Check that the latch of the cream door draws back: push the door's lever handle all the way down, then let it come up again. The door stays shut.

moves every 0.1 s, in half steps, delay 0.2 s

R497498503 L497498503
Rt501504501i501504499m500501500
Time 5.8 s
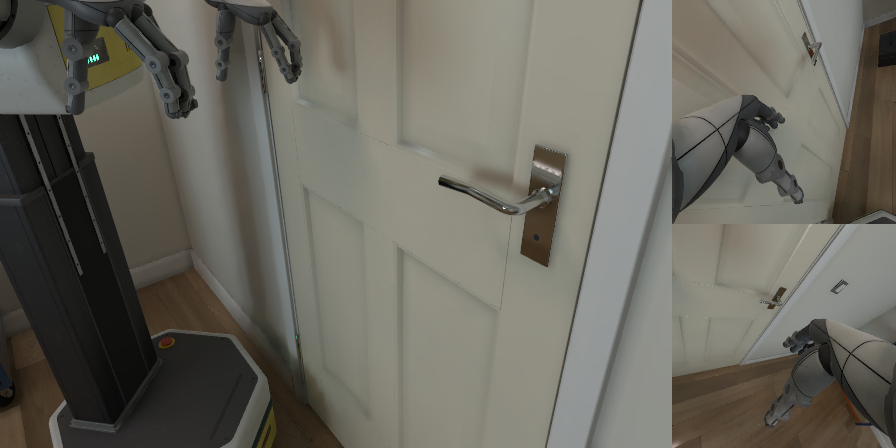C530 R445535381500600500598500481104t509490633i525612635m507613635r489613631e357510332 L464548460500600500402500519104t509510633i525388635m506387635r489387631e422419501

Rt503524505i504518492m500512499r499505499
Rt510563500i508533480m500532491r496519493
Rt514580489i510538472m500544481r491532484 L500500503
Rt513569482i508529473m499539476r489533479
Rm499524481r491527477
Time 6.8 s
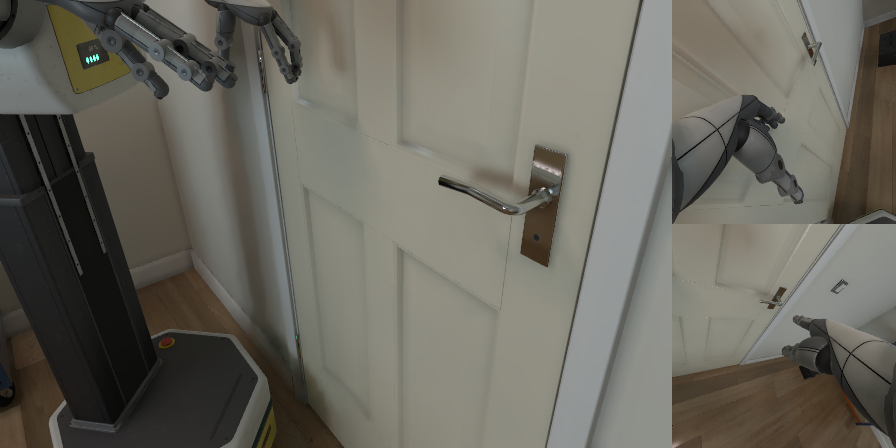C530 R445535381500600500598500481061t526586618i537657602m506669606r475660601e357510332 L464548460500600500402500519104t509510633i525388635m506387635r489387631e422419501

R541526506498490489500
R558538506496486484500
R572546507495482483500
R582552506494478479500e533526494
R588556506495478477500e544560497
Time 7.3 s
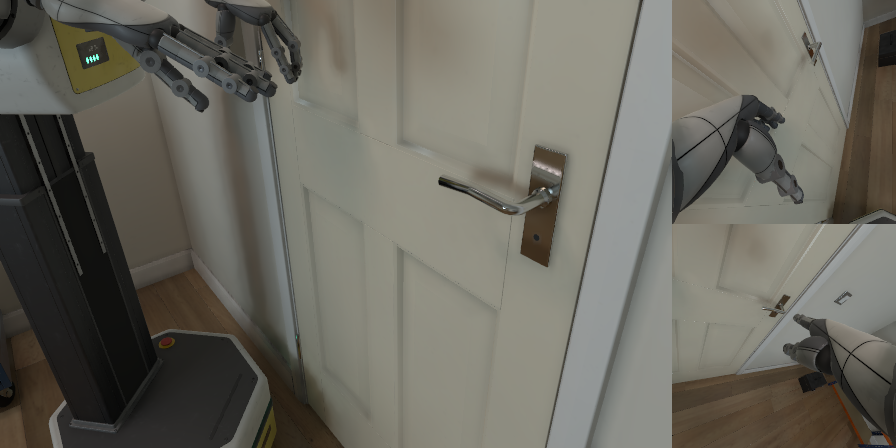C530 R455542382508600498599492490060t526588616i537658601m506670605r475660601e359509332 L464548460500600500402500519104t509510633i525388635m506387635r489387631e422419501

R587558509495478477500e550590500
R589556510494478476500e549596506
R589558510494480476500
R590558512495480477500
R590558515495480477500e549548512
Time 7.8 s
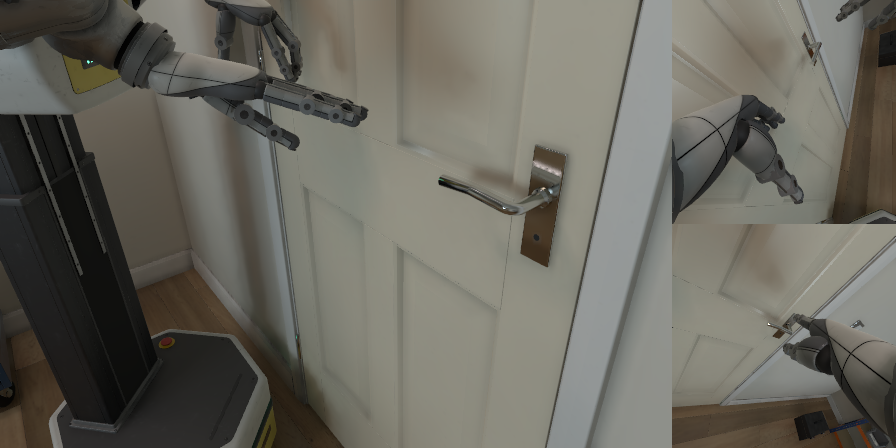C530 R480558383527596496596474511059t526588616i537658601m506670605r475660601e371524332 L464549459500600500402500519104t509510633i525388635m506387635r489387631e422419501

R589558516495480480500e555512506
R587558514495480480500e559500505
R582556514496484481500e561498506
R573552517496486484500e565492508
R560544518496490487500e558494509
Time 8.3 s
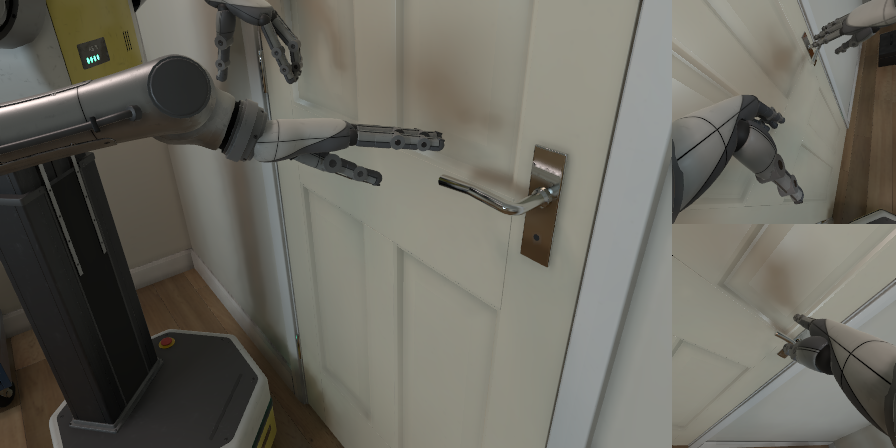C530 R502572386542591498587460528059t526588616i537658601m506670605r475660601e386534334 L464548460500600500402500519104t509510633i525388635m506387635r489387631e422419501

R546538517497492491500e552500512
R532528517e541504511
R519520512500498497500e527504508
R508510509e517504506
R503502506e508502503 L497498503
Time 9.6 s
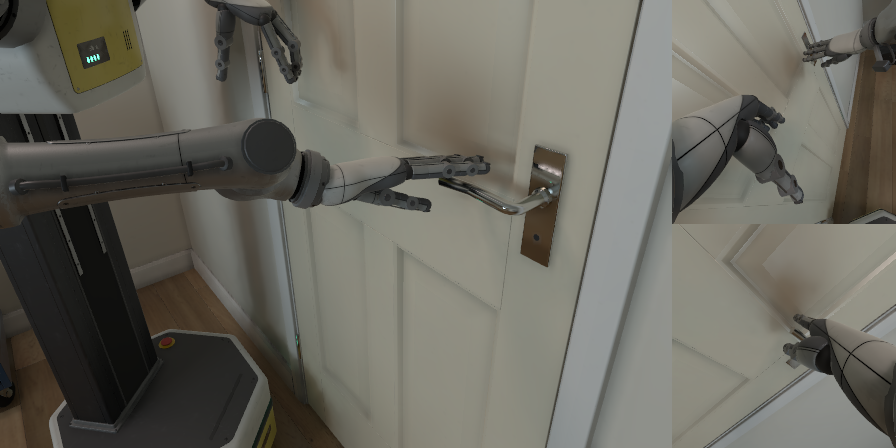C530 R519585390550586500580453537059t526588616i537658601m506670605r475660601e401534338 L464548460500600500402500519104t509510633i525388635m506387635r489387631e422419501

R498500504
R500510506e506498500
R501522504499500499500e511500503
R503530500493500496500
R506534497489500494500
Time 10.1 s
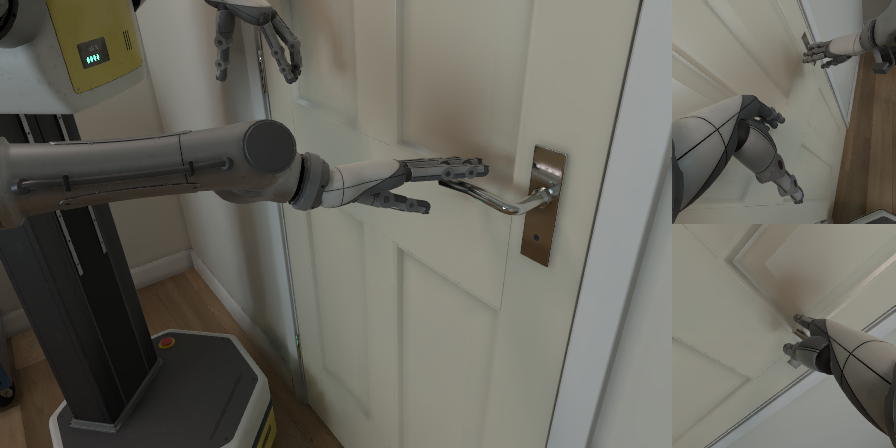C530 R519587391551586500580453537059t526588616i537658601m506670605r475660601e402534338 L464548460500600500402500519104t509510633i525388635m506387635r489387631e422419501

R510542493485502492500
R515548489482502489500
R520554484479502489500i499498503r500498503
R523554478478502491500i499498503m500498502r500496505
R528552474479502492500i499498502m500497503r500495507
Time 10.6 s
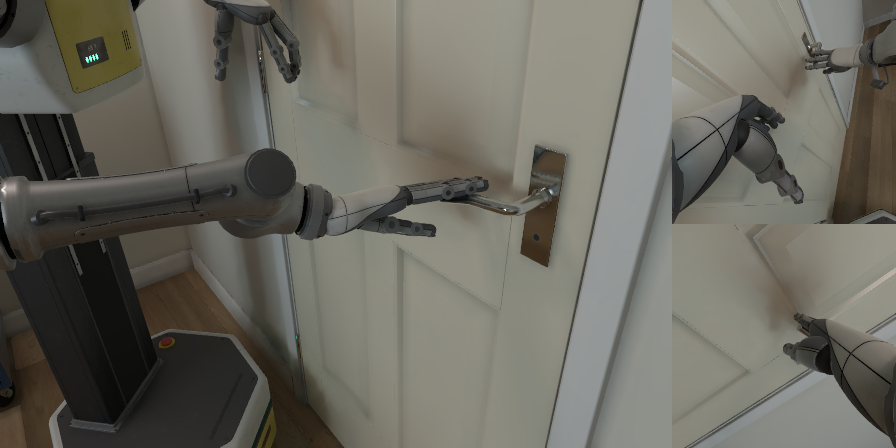C530 R522595389559580491575449542061t526588616i538659599m506671603r475663596e401544341 L464548460500600500402500519104t509510633i525388635m506387635r489387631e422419501

R529548473480502494500r500493510
R528544471485504495500m500498502r500491512
R524540473489504500500r500489515
R521534475493506504500i500501499r499487517
R519528477493506507500m499500501r498486519
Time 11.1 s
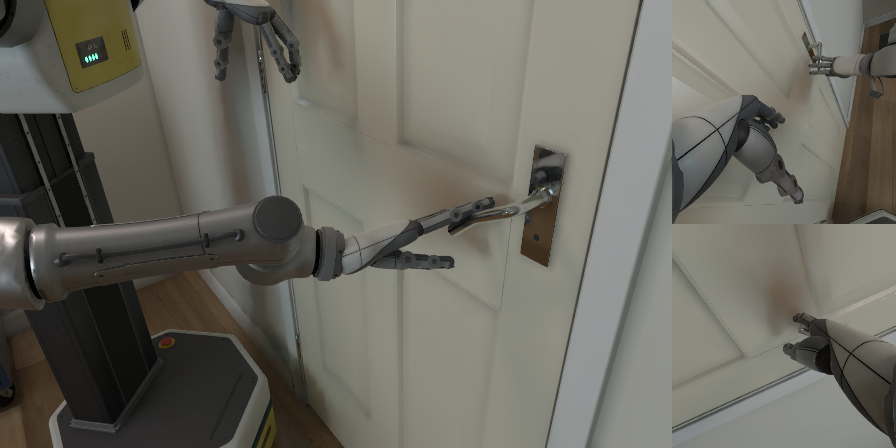C530 R529604383570569480567447551058t526588616i537656602m506668606r477666591e400558347 L464548460500600500402500519104t509510633i525388635m506387635r489387631e422419501

R516524482r497484521
Rm499500501r496483523
R512522483497506514500r497481525
Rr497479526
Rr497477527
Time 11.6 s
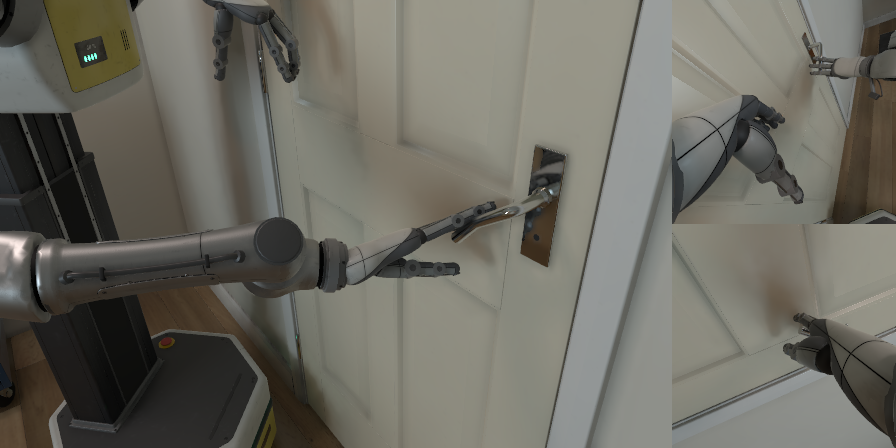C530 R530605382573565478565445553060t526588616i537657601m506671604r477667590e400563350 L464548460500600500402500519104t509510633i525388635m506387635r489387631e422419500

R510520488499506517500m500499502r497476527
R507512496501506518500r497475527
R505502506505506520500m500499501r497475526
R501494516510506523500m500501498
R495484521519506526500
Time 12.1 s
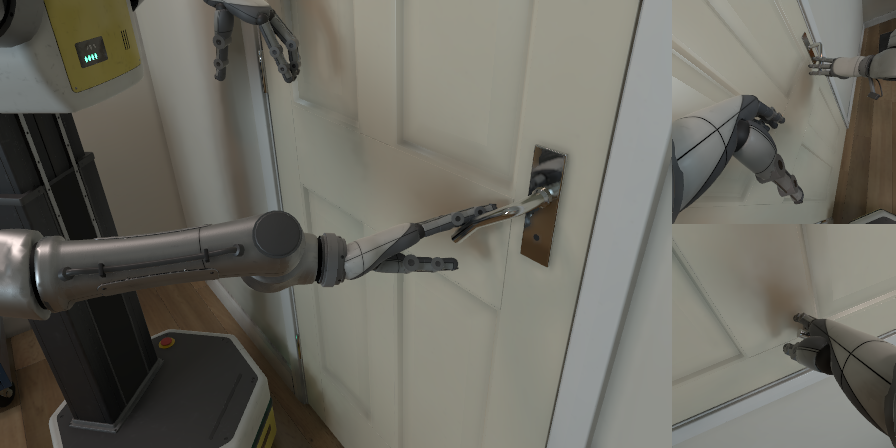C530 R530604383572565478565446553058t526588616i537657601m506668608r474659601e400562350 L464548460500600500402500519104t509510633i525388635m506387635r489387631e422419500

R489474526522504526500r499486513
R486468526522504526500m501507491r499490509
R486466524523504525500m502509488r499494506e522444480
R488466519522502523500m503510486r499496504e522440480
R488466517522502521500m503510485r499497503e523430478
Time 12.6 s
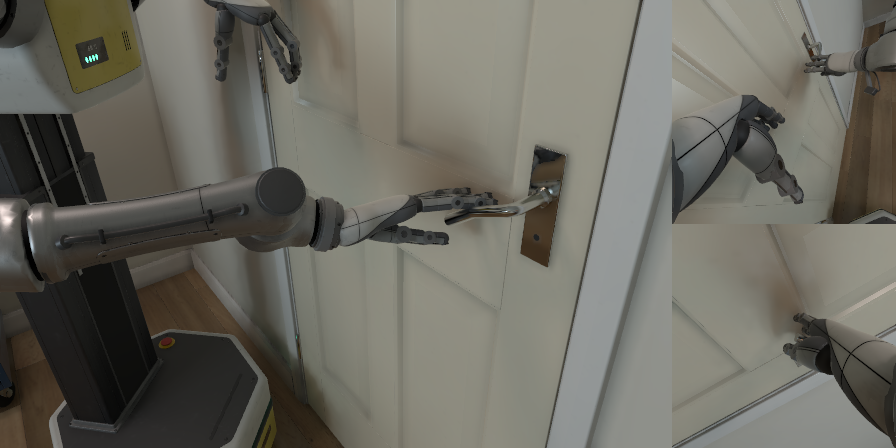C530 R526597390562577487573449545056t526588616i537657601m504663614r474650612e402553345 L464548459500600500402500519104t509510633i525388635m506387635r489387631e422419501

R490470512518502519500m504510485r500498502
R490474507514500515500m504509485r500499501
R489474502510500510500m503508486r500500501
R483474497m502506488r501500500
R467472485m500503494r501501499
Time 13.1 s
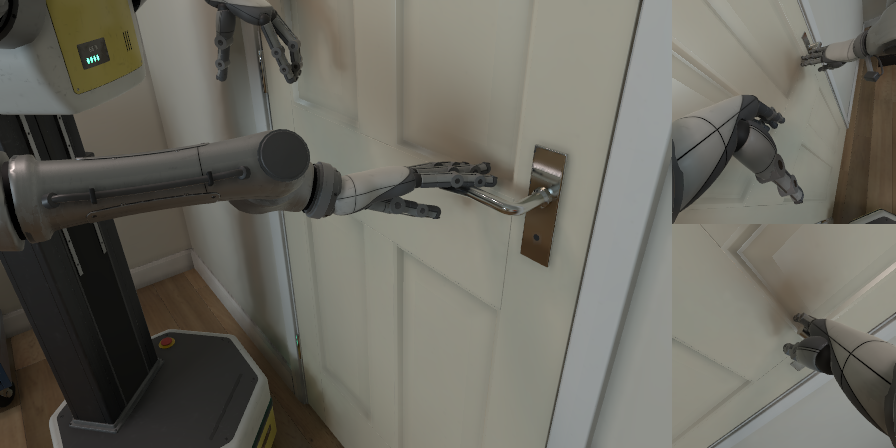C530 R523589393553585499579451537060t526588616i537657601m507671604r474655607e405540340 L464548460500600500402500519104t509510633i525388635m506387635r489387631e422419501

R451468471m499498503r500502497 L497498503
R435468462m498497505r500505494
R427472456500502500500r500505493
R422476452r500505493
R422476452
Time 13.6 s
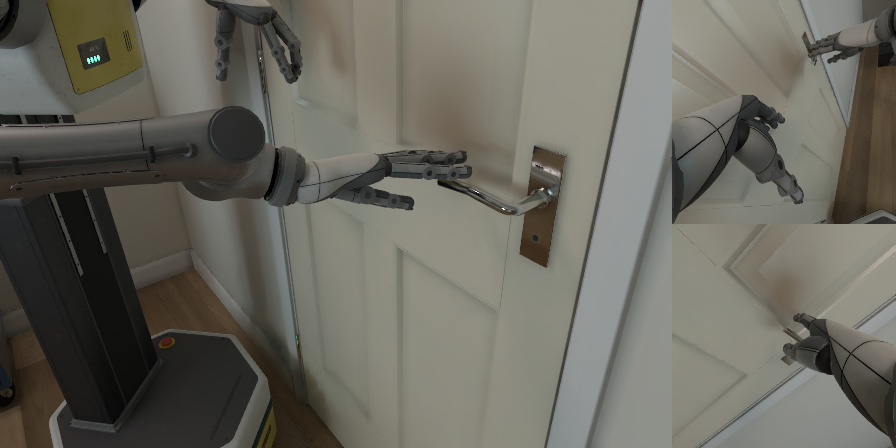C530 R511581385551586500580452536059t526588616i537657601m507670605r475656606e395529335 L464548460500600500402500519104t509510633i525388635m506387635r489387631e421419501

R427478456497500500500
R436482464499502499500
R453488473500502500500
R468492483
R485494492
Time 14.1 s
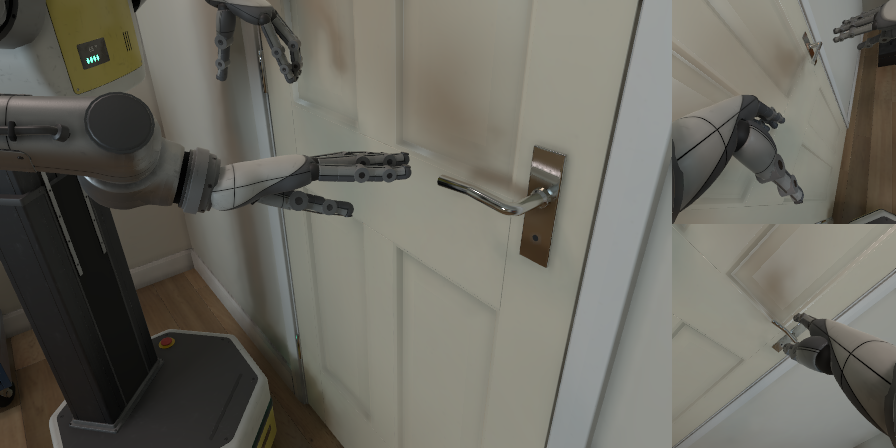C530 R493576373552585498580452535059t526588616i537657601m506670605r475657605e376513331 L464548460500600500402500519104t509510633i525388635m506387635r489387631e422419501

R494498500
hold
hold
hold
hold
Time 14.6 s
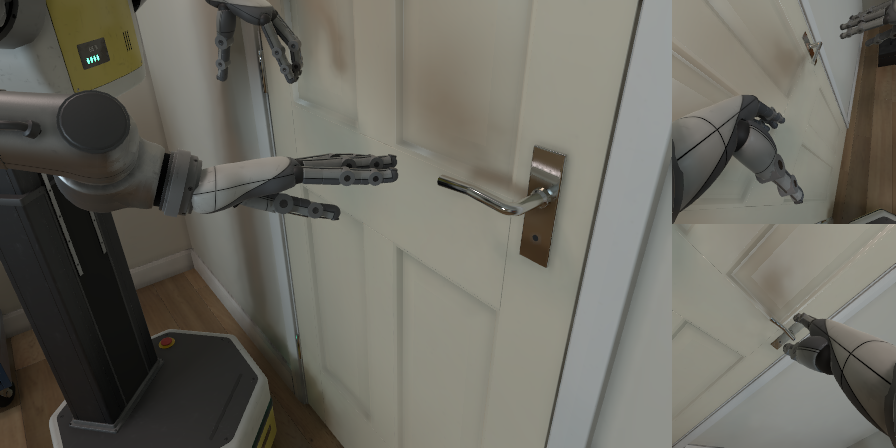C530 R491576371552586498581452535059t526588616i537657601m506670605r475657605e372509331 L465548460500600500402500519104t509510633i525388635m506387635r489387631e422419501

hold
hold
hold
hold
hold
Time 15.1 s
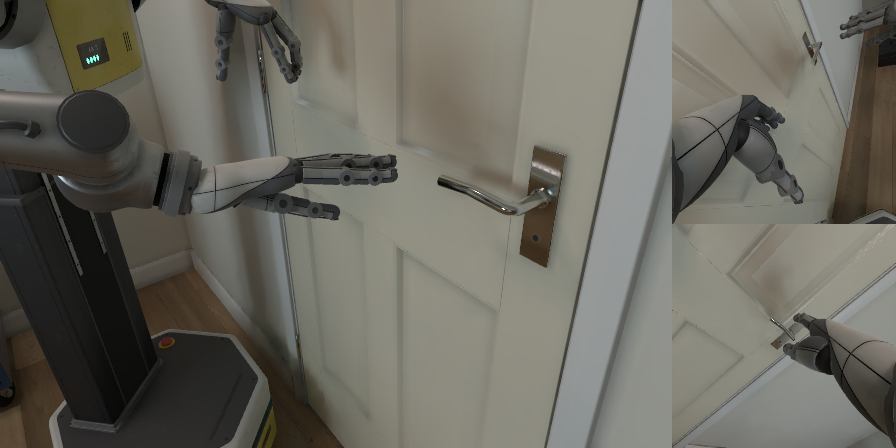C530 R490576371552586498581452535059t526588616i537657601m506670605r475657605e372509331 L464548460500600500402500519104t509510633i525388635m506387635r489387631e422419501

done
